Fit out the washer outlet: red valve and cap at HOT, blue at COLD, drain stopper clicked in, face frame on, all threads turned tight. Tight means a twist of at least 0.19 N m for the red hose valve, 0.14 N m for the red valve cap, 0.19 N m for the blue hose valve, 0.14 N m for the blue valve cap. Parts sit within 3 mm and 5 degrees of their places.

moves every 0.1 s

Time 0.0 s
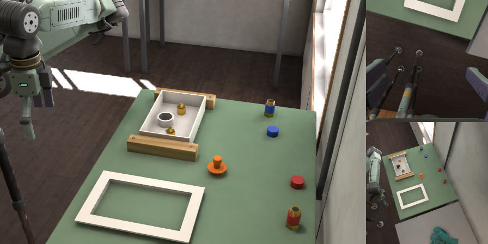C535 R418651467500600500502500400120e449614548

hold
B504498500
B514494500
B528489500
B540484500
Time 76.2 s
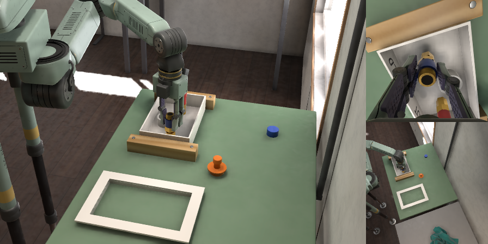C535 R492690527500600500416500554030e433625596

R500500500500549500500
R500500500500558500500
R500500500500559500500
R500500500500559500500
R500500500500559500500
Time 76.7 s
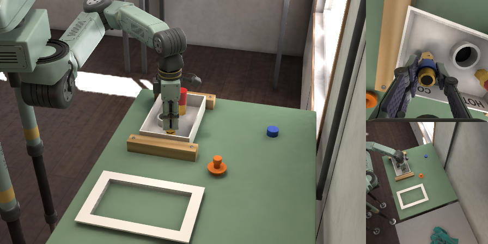C535 R492690527500600500504500600029e437637598

R500500500500559500500
R500500500500560500500e502509501
R500500500500558500500e501503500
R500500500500559500500e500498499
R500500500500559500500e499498500
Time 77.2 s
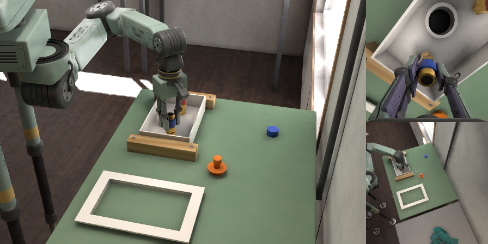C535 R492690527500600500591500540029e438642599

R500500500500559500500
R500500500500559500500e500500500
R500500500500559500500e500497499
R500500500500559500500e499494499
R500500500500560500500e500500500
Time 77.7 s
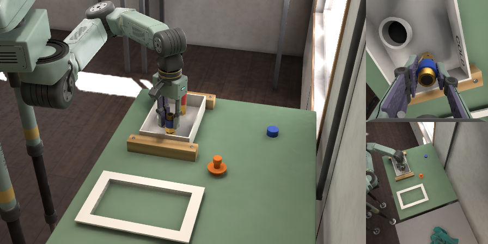C535 R492690527500600500576500436029e438642599

R500500500500560500500e500499500
R500500500500559500500e500499500
R500500500500558500500
R500500500500559500500e500499500
R500500500500559500500e499496500
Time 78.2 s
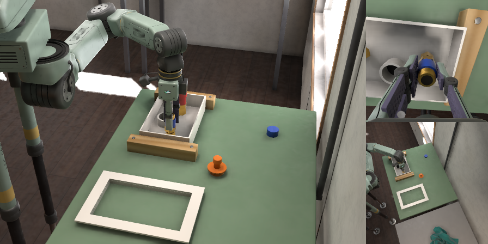C535 R492690527500600500475500403029e438643599

R500500500500555500500
R500500500500534500500
R500500500500513500500
hold
hold
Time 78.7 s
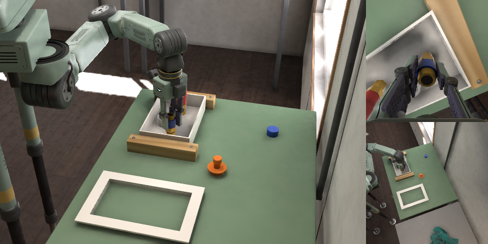C535 R492690527500600500429500430029e439645599

R500500500500495500511
R500500500500486500500
R500500500500468500500
R500500500500451500500
R500500500500444500500
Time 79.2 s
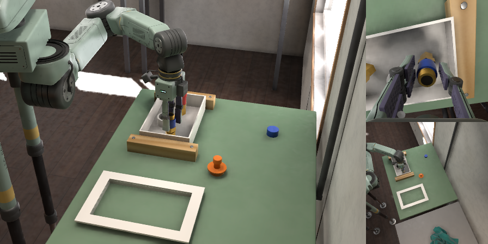C535 R492690527500600500467500406040e438641599

R500500500500441500500
R500500500500440500500e492473496
R500500500500441500500
R500500500500440500500
R500500500500441500500
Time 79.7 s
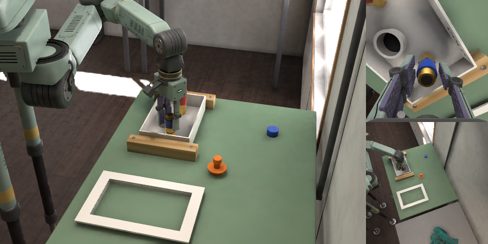C535 R492690527500600500571500430040e434628597

R500499501500442500500e496490498
R500500500500442500500e498495499
R501500500500442499500e500501500
R500500500500440500500e499499500
R500500500500440500500e500504502
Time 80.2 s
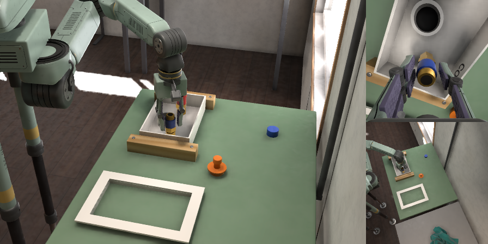C535 R492690527500600500594500533040e433624596

R500500500500441500500e499498499
R500500500500441500500e500501500
R500500500500442500500e500502501
R500500500500442500500e501503501
R500500500500440500500e499498500
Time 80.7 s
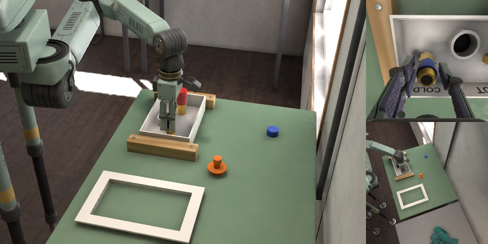C535 R492690527500600500512500599040e433625596

R500500500500440500500e500500500
R500500500500441500500e500498499
R500500500500440500500e500500500
R500500500500447500460e501501500
R500500500500471500500e502504501
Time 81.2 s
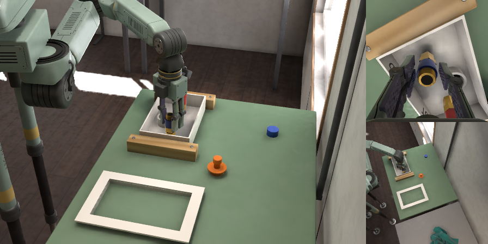C535 R492690527500600500417500556040e433625596

R500500500500501500500
R500500500500529500500
R500500500500550500500
R500500500500557500500
R500500500500560500500e508526504
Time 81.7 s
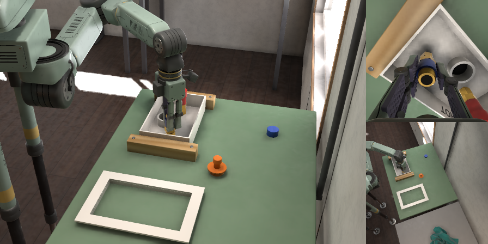C535 R492690527500600500450500587029e435632598

R500500500500559500500
R500500500500558500500
R500500500500558500500
R500500500500559500500e501506501
R500500500500559500500e501503500
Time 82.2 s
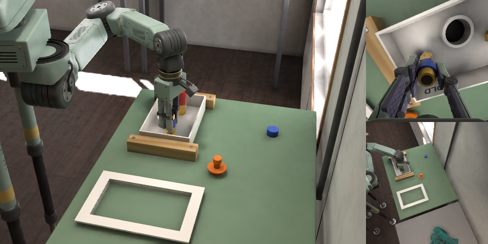C535 R492690527500600500566500575029e438642599

R500500500500558500500e501503500
R500500500500559500500e499497500
R500500500500559500500
R500500500500559500500e499497500
R500500500500559500500
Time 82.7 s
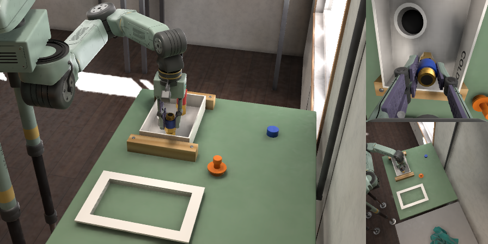C535 R492690527500600500597500475029e438643599

R500500500500560500500e501502500
R500500501500559500500e498496500
R500500500500560500500e500500500
R500500500500558500500e499497500
R501500500500559500500
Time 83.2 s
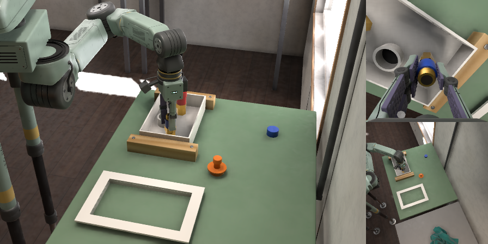C535 R492690527500600500519500402029e438642599

R501500500500559500500e505513500
R501500500500559500500
R501500500500555500500
R501500500500534500500
R501500500500511500500
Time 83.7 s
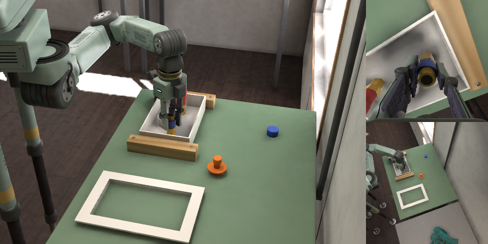C535 R492691527500600500430500428029e441650599

hold
hold
R501500500500495500511
R501500500500487500500
R501500500500468500500
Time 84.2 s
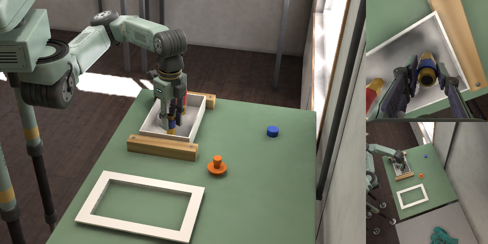C535 R492691527500600500435500424034e440649599

R500500500500450500500
R499500500500441500500
R499500500500442500500e491479501
R500500500500442500500
R500500500500440500500
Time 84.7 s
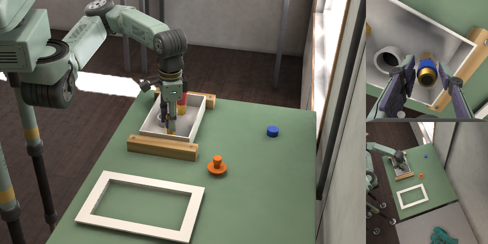C535 R492691527500600500533500406040e437639598

R500500500500440500500
R500500500500442499500
R500500500500441499500
R500500500499442500500e492475494
R500500500499441500500e493482496
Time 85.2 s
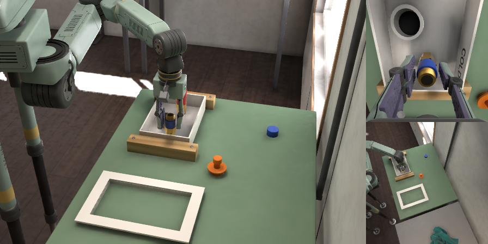C535 R492691527500600500599500489040e433626596

R500499500500441500500e498494498
R500500500500442500500e500499500
R500500500500442500500e500499500
R500500500500441500500e502505501
R500500500500440500500e500501500
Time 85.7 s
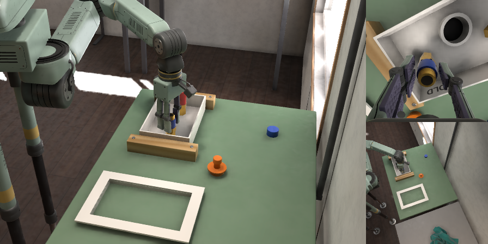C535 R492691527500600500553500585040e433625596

R500500500500441500500e500501500
R500500500500441500500e499497499
R500500500500442500500e501501500
R500500500500442500500e500498499
R500500500500442500500e500500500
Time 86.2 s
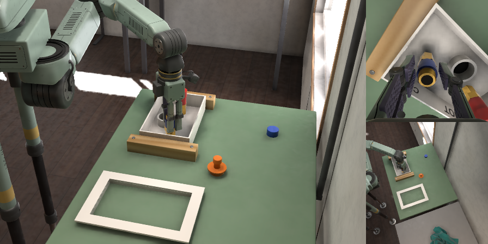C535 R492691527500600500447500585040e433624596

R500500500500446500460e500500500
R500500500500471500500
R500500500500500500500
R500500500500530500500
R500500500500550500500
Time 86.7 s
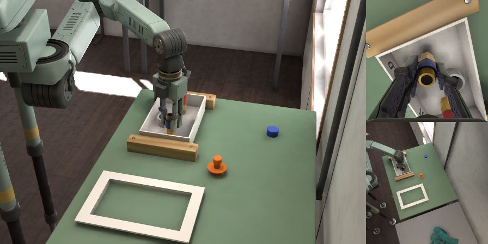C535 R492691527500600500425500566030e433626596

R500500500500558500500
R500500500500558500500
R500500500500559500500e508527504
R500500500500559500500
R500500500500559500500
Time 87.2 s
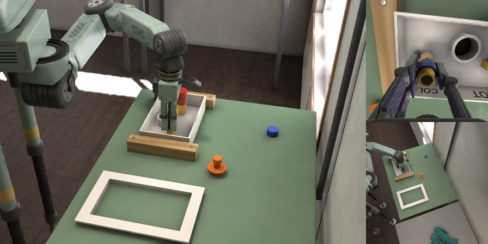C535 R492691527500600500525500597029e437640599

R500500500500560500500e504514501
R500500500500560500500e500501500
R500500500500558500500
R500500500500560500500e500501500
R500500500500559500500e499498500
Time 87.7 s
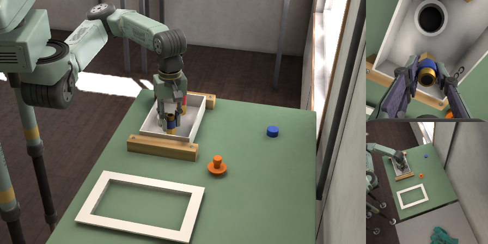C535 R492691527500600500598500518029e438643599

R500500500500559500500e499498500
R500500500500559500500e499497500
R500500500500559500500
R500500500500560500500e500500500
R500500500500560500500e499498500
